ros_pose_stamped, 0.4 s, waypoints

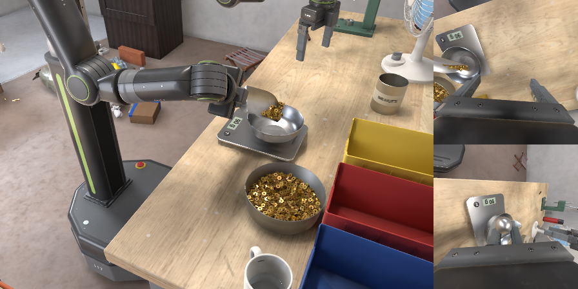R 510 -79 154, -2 77 -63, -2 63 78, 18. L 626 161 207, 0 0 -100, 34 94 0, 110. Camera 796 -787 644, -34 69 -64, 90 44 0
right_pose: {position: {x: 0.5098, y: -0.0795, z: 0.1540}, orientation: {x: 0.010, y: -0.903, z: -0.429, w: 0.004}}
right_gripper: {position: 0.0177}
left_pose: {position: {x: 0.6261, y: 0.1614, z: 0.2071}, orientation: {x: 0.172, y: 0.985, z: 0.002, w: 0.000}}
left_gripper: {position: 0.1100}

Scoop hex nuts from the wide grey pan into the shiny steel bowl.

right_pose: {position: {x: 0.5099, y: -0.0774, z: 0.1551}, orientation: {x: -0.040, y: -0.880, z: -0.472, w: 0.025}}
right_gripper: {position: 0.0001}
left_pose: {position: {x: 0.6262, y: 0.1615, z: 0.2072}, orientation: {x: 0.172, y: 0.985, z: 0.002, w: 0.000}}
